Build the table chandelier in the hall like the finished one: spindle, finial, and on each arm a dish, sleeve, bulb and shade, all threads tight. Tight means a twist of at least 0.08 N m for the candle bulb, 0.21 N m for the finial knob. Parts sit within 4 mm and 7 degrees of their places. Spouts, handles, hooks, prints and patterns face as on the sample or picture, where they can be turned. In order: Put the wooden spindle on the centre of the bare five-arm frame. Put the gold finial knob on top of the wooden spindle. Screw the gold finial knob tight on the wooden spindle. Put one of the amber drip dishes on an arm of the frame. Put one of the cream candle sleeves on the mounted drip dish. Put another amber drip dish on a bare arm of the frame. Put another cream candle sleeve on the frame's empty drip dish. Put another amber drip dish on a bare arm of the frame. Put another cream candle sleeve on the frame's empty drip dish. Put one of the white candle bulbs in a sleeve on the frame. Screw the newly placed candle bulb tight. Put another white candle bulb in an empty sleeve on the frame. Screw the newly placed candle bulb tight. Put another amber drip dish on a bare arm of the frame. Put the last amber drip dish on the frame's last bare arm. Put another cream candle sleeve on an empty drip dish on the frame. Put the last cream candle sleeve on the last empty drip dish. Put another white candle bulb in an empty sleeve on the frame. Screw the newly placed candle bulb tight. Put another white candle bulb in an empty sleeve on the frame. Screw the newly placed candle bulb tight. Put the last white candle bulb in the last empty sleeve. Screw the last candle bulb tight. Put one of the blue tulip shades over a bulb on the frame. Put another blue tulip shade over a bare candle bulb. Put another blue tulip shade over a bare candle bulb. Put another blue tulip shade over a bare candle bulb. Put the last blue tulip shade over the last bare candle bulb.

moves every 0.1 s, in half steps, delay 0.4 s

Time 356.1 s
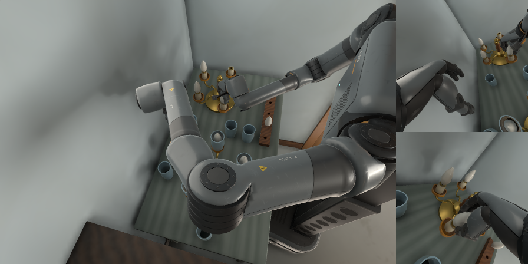C559 R512709422500600500476500597026t515525623i525568625m506566623r486543557e605668420 L456661373500600500520500402076t516500624i528407625m506407625r487460567e499586274

R498498499498464501500t500499500i500502500m500502500
R499498498500446500500t501498500i500502500m500502500
R500500500500424500500t501496500i500505500m500505500e548468565
R502500499500408500500t501494500i501506500m500508501r500498504
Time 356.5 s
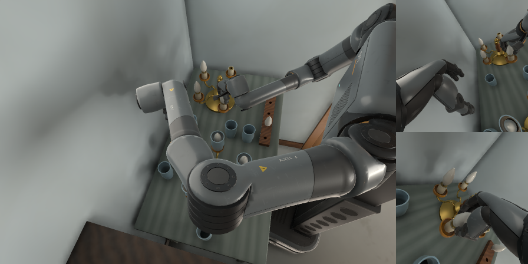C559 R511708422500600500466500594030t514523623i526569625m506568623r486543557e607668422 L456662373500600500520500402076t516500624i528407625m506407625r487460567e499586274

R504500499499402498500t501496500r500499505
R502502499498400499500t501498500r500499505e537432577
R500500500498400501500m500501500r500499505
R500498500498404501500r500499505
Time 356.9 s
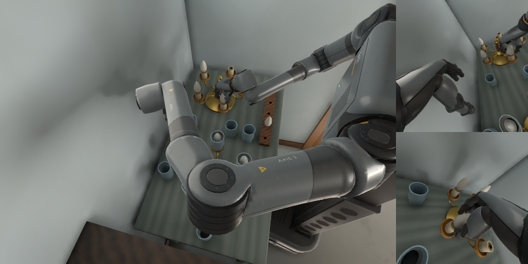C559 R511708421500600501425499566038t515519623i526574625m506573624r486543558e616662435 L456662373500600500520500402076t516500624i528407625m506407625r487460567e499586274

R500498500498418501500r500499504
R501498502498436501500
R501498502498464499500
hold
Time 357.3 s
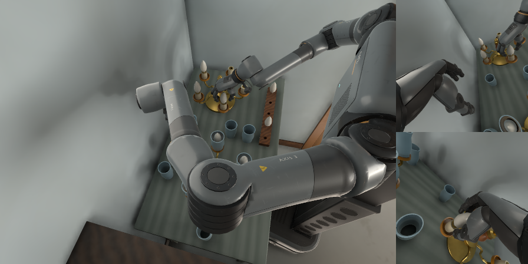C559 R511709421500600501400500497043t516517623i526576625m506576624r487541565e620646450 L456662373500600500520500402076t516500624i528407625m506407625r487460567e499586274

hold
hold
R500500500500504500500t501503500i500497500m500498500
R500500500500506500500t501509500i499491500m500492500
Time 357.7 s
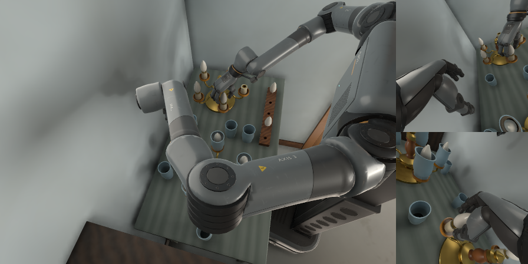C559 R512708421500600500406500467043t516517623i526576625m506576624r487540567e617637456 L456662373500600500520500402076t516500624i528407625m506407625r487460567e499586274

R501500498500508500500t500512500i499487500m500488500
R499500498500512500500t500510500i499494500m500490500
R500500500500530500500t500498500i500499499m500498500
R502500499500552500500t501505499i500496499m500499499r500500499
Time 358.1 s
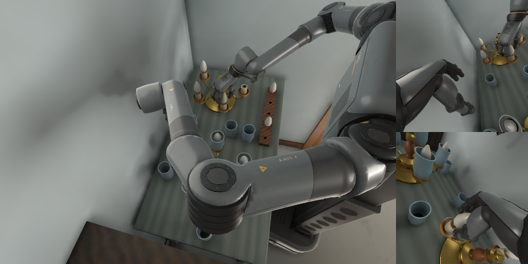C559 R512708421500600500405500470032t517522624i526571625m506571624r487540567e617637455 L456662373500600500520500402076t516500624i528407625m506407625r487460567e499586274

R501502498501574502500t502510497i499493498m500497498r500500497
R500500500502592501500t502514496i499492498m500494497e502578437
R499500502502600499500t502513497r500500497
R499500504502602501500m500493498r500500497
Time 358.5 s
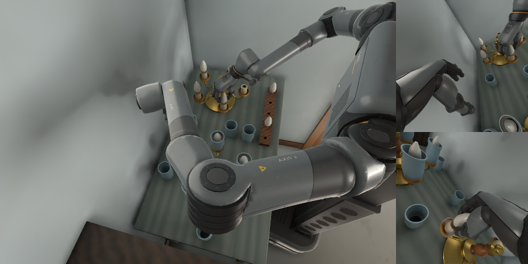C559 R511708421500600499400500499028t516524624i525568625m506568625r487540566e620644451 L456662373500600500520500402076t516500624i528407625m506407625r487460567e499586274

R501498504502602501500t504512498r500500497e452558422 L501500502
R501498502501598502500t506512498r500500497
R500498500500584500500
R497498497502564499500t507513497m500497499r500501497
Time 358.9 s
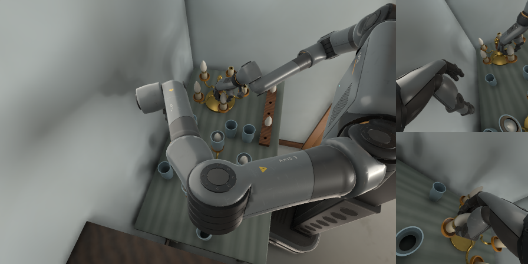C559 R511709421500600500420500560026t514525623i525567625m506568624r487540563e617660436 L456662373500600500520500402076t516500624i528407625m506407625r487460567e499586274

R497498497502538499500
hold
R496496499i499491498r500501499
hold
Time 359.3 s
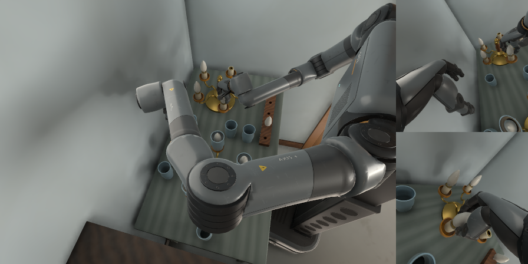C559 R512709422500600500471500596025t514525623i525568625m506565624r487541559e607668421 L456661374500600500520500402076t516500624i528407625m506407625r487460567e499586275

Rt505509498i499494498m500498499
Rt502503500i500498500m500499500
R496492499t500499500i500501500m500501500r500499500
R498486499t500499500i500501500m500502500e496494509
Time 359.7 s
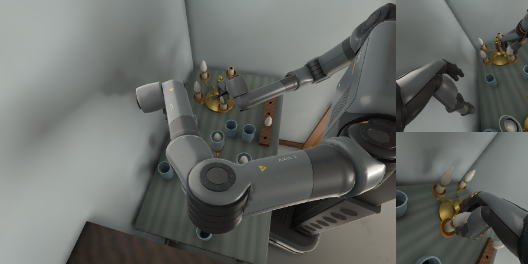C559 R512709422500600500477500597025t514525623i525568625m506565624r487542557e605669420 L456661374500600500520500402076t516500624i528407625m506407625r487460567e499586274

R498480499t500499500i500502500m500502500
R498464499t500499500i500502500m500502500
R500448500t501495500i501505500m500506500r500500502
R507434502500498500500t502490500i501510500m500511500r500499505
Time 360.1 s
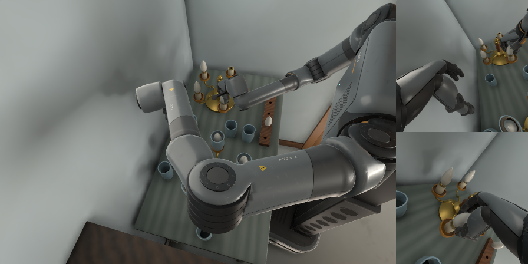C559 R511707422500600500477500597030t514522623i526570625m506568624r487541557e605668420 L456661373500600500520500402076t516500624i528407625m506407625r487460567e499586274

R514432506500496500500t502492500m500510500r500499505
R534456517499490498500r500499506
R558490529499484498500e566496535
R581518543500480500500t501499500r500500503e608490542
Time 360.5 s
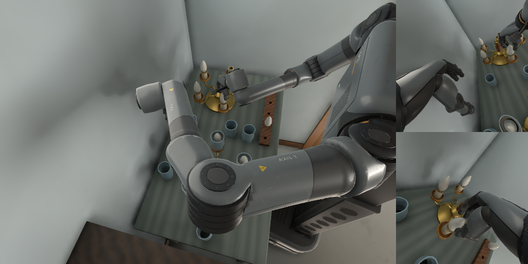C559 R512696422499600500476500597041t515518623i526575625m506574624r487541560e604667422 L456662373500600500520500402076t516500624i528407625m506407625r487460567e499586274

R599536553500476500500t501500500e636478539
R604542555500472500500
R603542553500472500500r500500501
R601542552500472500500 L499500498
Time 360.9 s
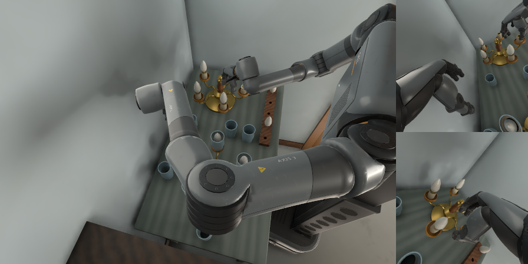C559 R526694429500600500463500593051t516513623i527580625m506580624r487540566e617666428 L456662373500600500520500402076t516500624i528407625m506407625r487460567e499586274

R601542552500472500500
R601542554500474500500e614404513
R601542552500474500500
R601542552500472500500
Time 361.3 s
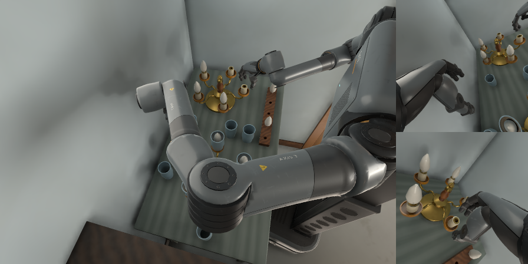C559 R546702440499600500446500584051t517513623i527580625m506580624r487540567e649655434 L456661373500600500520500402076t516500624i528407625m506407625r487460567e499586274

R596542549500474500500
R576540538500480500500
R549536525500488500500
R527530515500494500500
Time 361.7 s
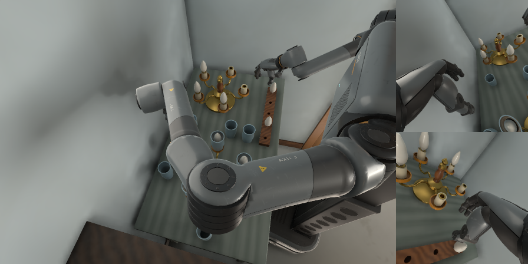C559 R568711452500600500430500571051t517513623i527580625m506580624r487540567e671633436 L456661373500600500520500402076t516500624i528407625m506407625r487460567e499586274

R512522507500496500500
R502512501
R501506502
hold
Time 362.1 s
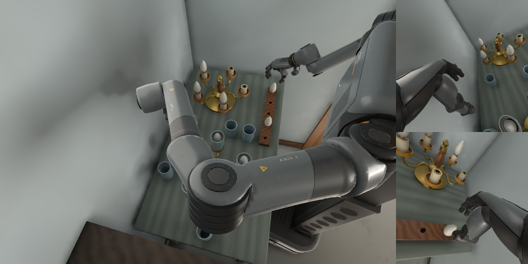C559 R581720459499600500422500563051t517513623i527580625m506580624r487540567e677627433 L456662373500600500520500402076t516500624i528407625m506407625r487460567e499586274

hold
R499500498
hold
hold
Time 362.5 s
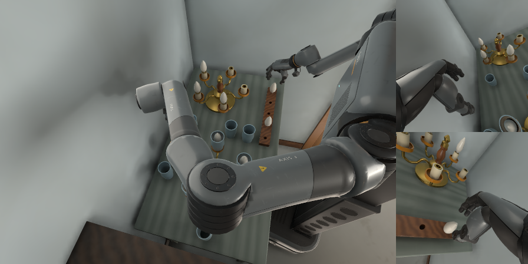C559 R581721459500600500422500562051t517513623i527580625m506580624r487540567e677627433 L456661373500600500520500402076t516500624i528407625m506407625r487460567e499586274

Re507516481
Re512538457
Re514550442
Re509554439
Re504554436
Re497552434
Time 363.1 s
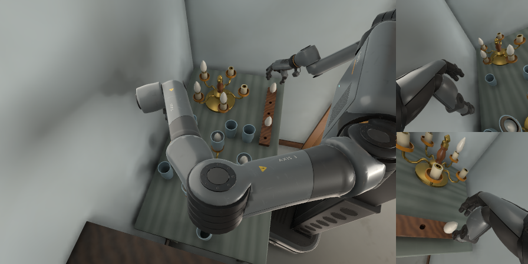C559 R581721459499600500422500562051t517513623i527580625m506580624r487540567e678632428 L456662373500600500520500402076t516500624i528407625m506407625r487460567e499586274

Re491552432
R499500498e484552432
Re477552430
Re469552428
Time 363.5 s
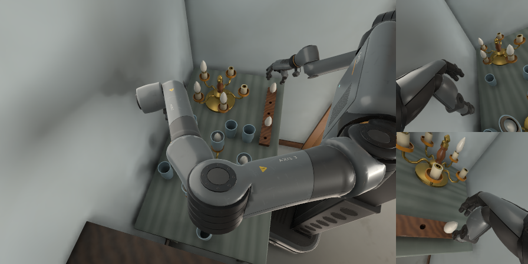C559 R581721459499600500422500563051t517513623i527580625m506580624r487540567e679643414 L456661373500600500520500402076t516500624i528407625m506407625r487460567e499586274

Re462550428
R498500501e455548430
Re449542433
Re464526456
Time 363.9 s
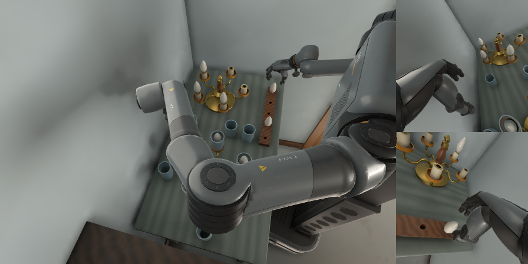C559 R581721459499600500422500563051t517513623i527580625m506580624r487540567e675654399 L456662373500600500520500402076t516500624i528407625m506407625r487460567e499586274

hold
R502500499
hold
hold
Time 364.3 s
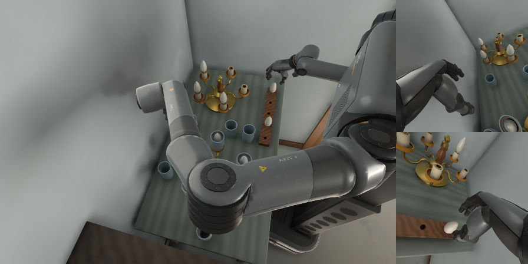C559 R581721459499600500422499563051t517513623i527580625m506580624r487540567e666663385 L456661373500600500520500402076t516500624i528407625m506407625r487460567e499586274

R502520501
R504542501
R502554501
R500556500
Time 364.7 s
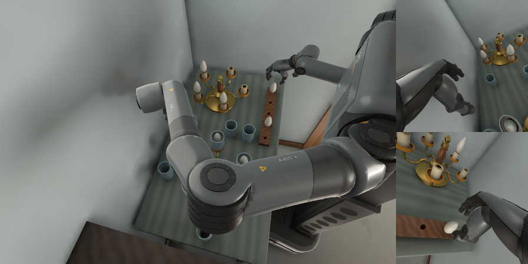C559 R581721459499600500422499563051t517513623i527580625m506580624r487540567e666663385 L456661373500600500520500402076t516500624i528407625m506407625r487460567e499586274

R500548500
R502536499
R500520500
R500512500
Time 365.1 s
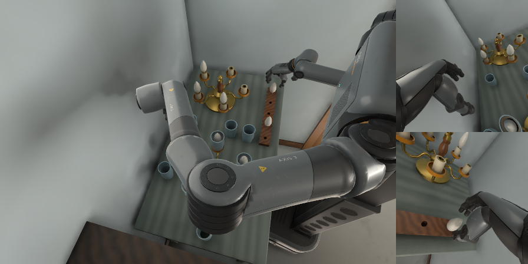C559 R581732459499600500422500563051t517513623i527580625m506580624r487540567e664664385 L456662373500600500520500402076t516500624i528407625m506407625r487460567e499586274

hold
hold
hold
Rt500506500i499494500m500495500
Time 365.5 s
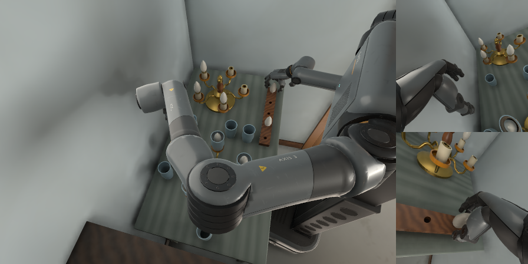C559 R581737459499600500422499563051t517513623i527580625m506580624r487540567e662665385 L456662373500600500520500402076t516500624i528407625m506407625r487460567e499586274

Rt500511500i499489500m500489500
Rt500512500i499488499m500488500
Rt500510500i499489499m500488500
Rt500508500i499495500m500495500
Rt500501500i500499500m500500499
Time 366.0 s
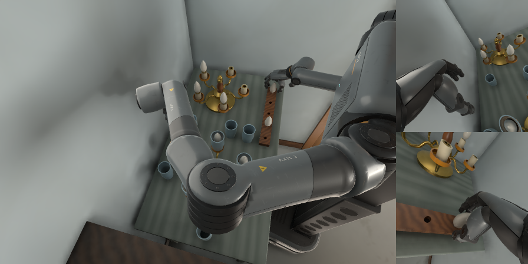C559 R582737459499600500422499563040t517518624i526575625m506575624r487540567e662665385 L456662373500600500520500402076t516500624i528407625m506407625r487460567e499586274

Rt501507498i500498499m500499499r500500498
Rt502513496i500494498m500495498r500500497
R496488501t502514496m500494498r500500497
R487466504500498500500t501514497i499491498m500492498r500500497
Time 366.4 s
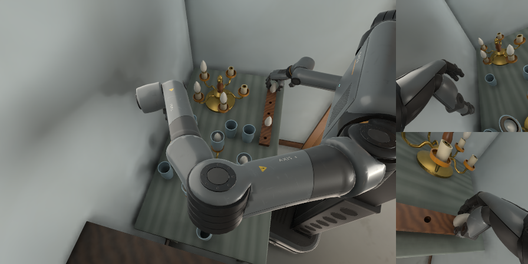C559 R582737459499600500422499563028t516523624i525568625m506567625r487540567e662665385 L456662373500600500520500402076t516500624i528407625m506407625r487460567e499586274

R468446513500492500500r500500497
R438434524500488500500r500500497
R417430530499484498500t502514497r500500497
R408428533499482498500
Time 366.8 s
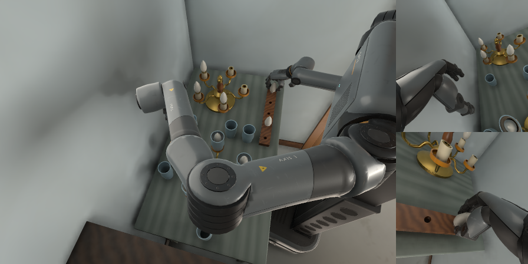C559 R581736459500600500422500563027t517525623i526569625m506568624r487540564e662665386 L456662373500600500520500402076t516500624i528407625m506407625r487460567e499586274

R406428536500480500500m500494498r500501497
R406428534500480500500
R408428533500482500500
R406428534501482502500r500501499e422496577
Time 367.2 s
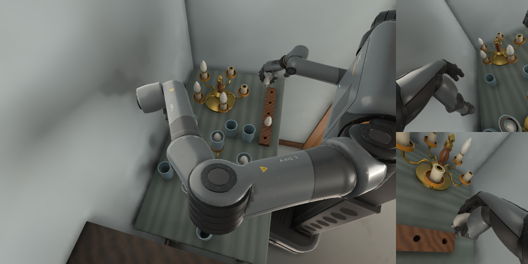C559 R567721464500600500416500554026t516524623i525568625m506567624r487540560e656668401 L456661373500600500520500402076t516500624i528407625m506407625r487460567e499586274

R408438533501482502500e418490570
R408448535500482500500e417484566
R425472528500484500500
R447498519501488502500
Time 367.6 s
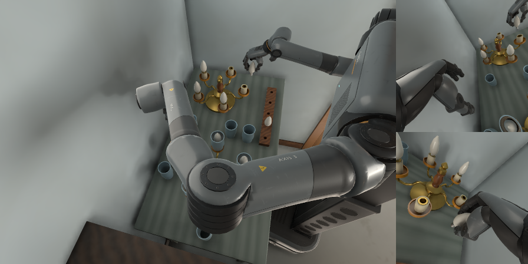C559 R543704473500600500408500540026t516524623i525568625m506567624r487541557e641668419 L456661373500600500520500402076t516500624i528407625m506407625r487460567e499586274

R472516510501494502500
R488520503
R498516501
R500510500
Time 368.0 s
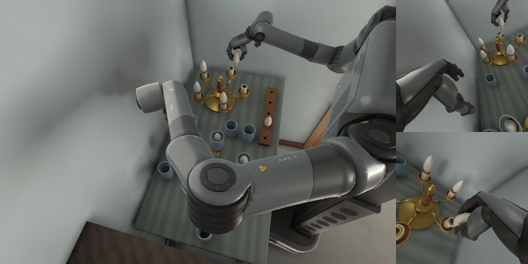C559 R526698479500600500404500528026t516524623i525568625m506567624r487542557e626664430 L456662373500600500520500402076t516500624i528407625m506407625r487460567e499586274

R500506500
hold
hold
hold
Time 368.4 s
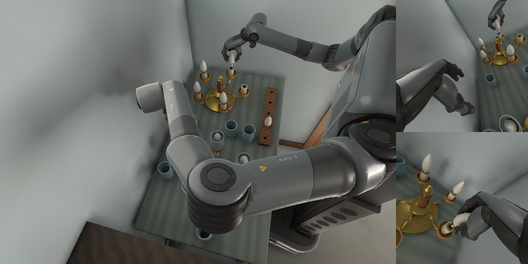C559 R525701479500600500404500528026t516524623i525568625m506567624r487542557e625665430 L456661373500600500520500402076t516500624i528407625m506407625r487460567e499586274

R500504500
R498508501501500498500
R496510501
R498510501
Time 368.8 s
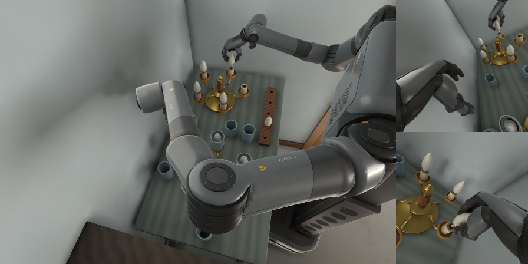C559 R525701479500600500404500528026t516524623i525568625m506567624r487542557e625665430 L456662373500600500520500402076t516500624i528407625m506407625r487460567e499586274

R500516500
R502518499
R502514499
R500510500
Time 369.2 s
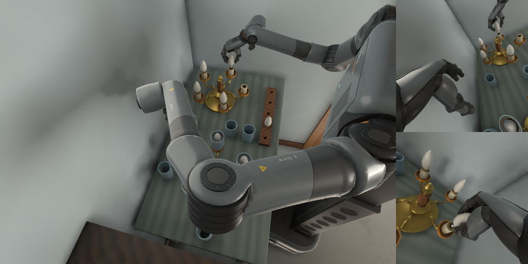C559 R524704480501600501404501528026t516524623i525568625m506567624r487542557e624665430 L456662373500600500520500402076t516500624i528407625m506407625r487460567e499586274

hold
hold
hold
R500502500500526500500
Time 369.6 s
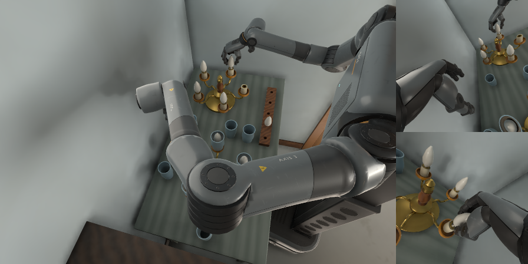C559 R525706480501600501404500528026t516524623i525568624m506566624r487542557e624665429 L456661373500600500520500402076t516500624i528407625m506407625r487460567e499586274

R500504500500558500500
R500504500500584500500
R500504500500600500500
R500504500500610500500
R501504498500612500500e430504466
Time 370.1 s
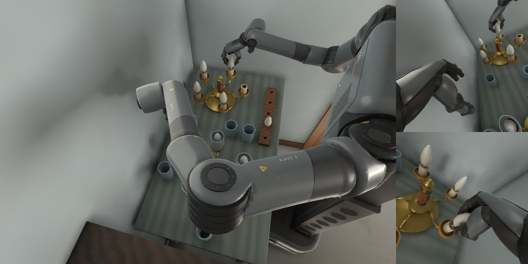C559 R525706480501600500412501547026t516524623i525567624m506566624r487542557e622668425 L456661373500600500520500402076t516500624i528407625m506407625r487460567e499586274

R501504498501612498500e435488504
R501504498501608498500e428478519
R501504498502592499500e432474518
R501502498502572499500e448474521
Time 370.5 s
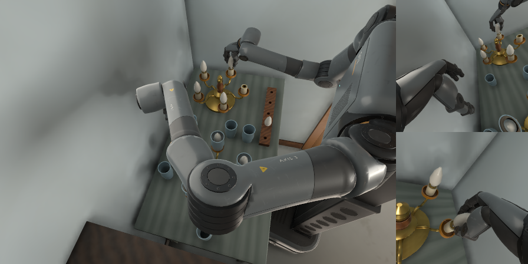C559 R525707480500600499471502596026t516525623i525568625m506567624r487542557e609672413 L456661373500600500520500402076t516500624i528407625m506407625r487460567e499586274

R501502498500542500500
hold
hold
R501500498500498500500t502510498i500494499m500495498r500501500
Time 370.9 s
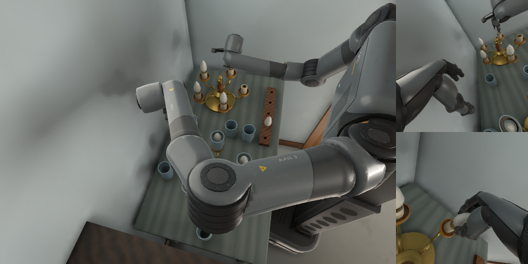C559 R525707479500600499533501594026t516525623i525568625m506567624r487542557e596667417 L456661373500600500520500402076t516500624i528407625m506407625r487460567e499586274

R499498498502494499500t501504500i500498500m500498500
R499498498502490499500t500499500i500501500m500501500r500499500
R499500498500484500500t499499500m500501500r500499500
R500500500500466500500t499498500i500501500m500502500
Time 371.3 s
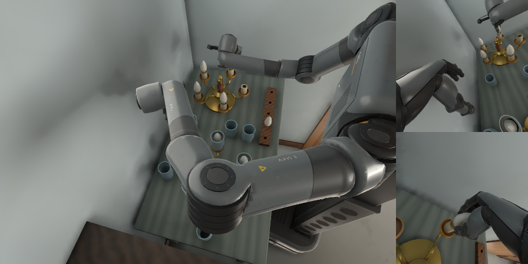C559 R525707479500600499544501590026t517525623i525568625m506567624r487542557e595666418 L456662373500600500520500402076t516500624i528407625m506407625r487460567e499586274

R500500500500448500500t499497500i500502500m500502500
R500500500500426500500t500495500i500505500m500506500r500500502e577508521
R502500501500410500500t500495500i501506500m500507500r500499505
R502500501498404501500i500504500r500499505
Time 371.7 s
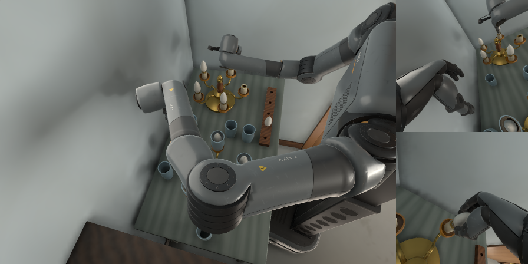C559 R525707479500600500534500594030t517523624i526571625m506569625r487542557e599667418 L456662373500600500520500402076t516500624i528407625m506407625r487460567e499586274

R502498501498404501500r500499506
R501498502500404500500r500500505e576470553
R501498502500402500500
R501500502498402501500r500500502
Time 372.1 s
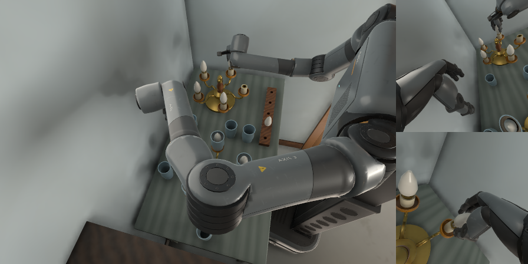C559 R525707479501600500476500597041t516518624i526576625m506576625r487541560e616668424 L456662373500600500520500402076t516500624i528407625m506407625r487460567e499586274

R499498502496406501500
R499496502498420501500
R499496502499438502500
R501498502499466502500
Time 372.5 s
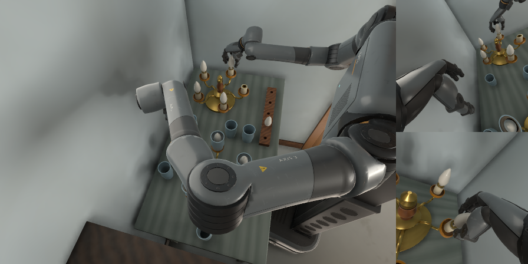C559 R525707479501600501417501555043t516517624i526577625m506577625r487541566e630659437 L456662373500600500520500402076t516500624i528407625m506407625r487460567e499586274

hold
hold
hold
hold
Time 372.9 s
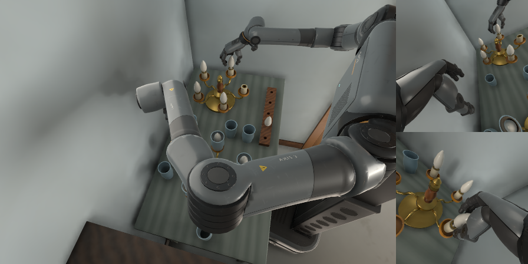C559 R524707479500600501400500504043t516517624i526577625m506577625r487540566e630650445 L456662373500600500520500402076t516500624i528407625m506407625r487460567e499586274

hold
R500500500500502500500t501506500i499493500m500494500
R500500500500506500500t501512500i499488500m500488500
R500500500500508500500t500512500i499488500m500488500
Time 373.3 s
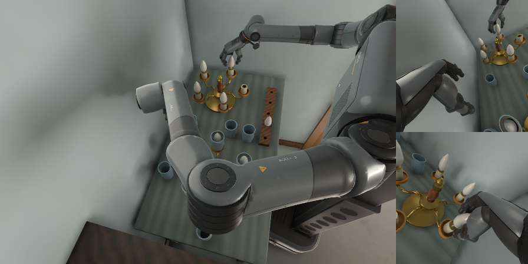C559 R525706479499600500400499503043t516517624i526577625m506577625r487540566e630650446 L456661373500600500520500402076t516500624i528407625m506407625r487460567e499586274

R500498500500512500500t500503499i500498499m500499499
R500500500500530500500t501508497i500498498m500500498r500500498
R500500500500552500500t502514496i500495497m500497497r500500497
R499498498500576500500t502513497r500500497
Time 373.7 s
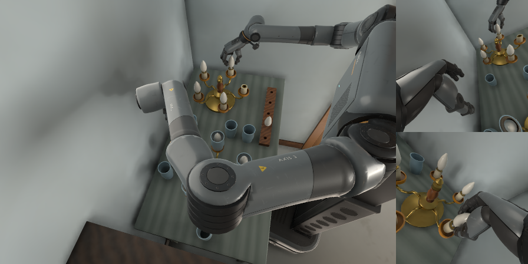C559 R524706479500600500400500506028t516524624i525568626m506567625r487540566e631651445 L456662373500600500520500402076t516500624i528407625m506407625r487460567e499586274

R499498498500592500500t502513497i499492499m500495499r500500497
R498498499502598499500r500500497
R498498499502600499500r500500497
R499498498502602501500t502513497r500500497
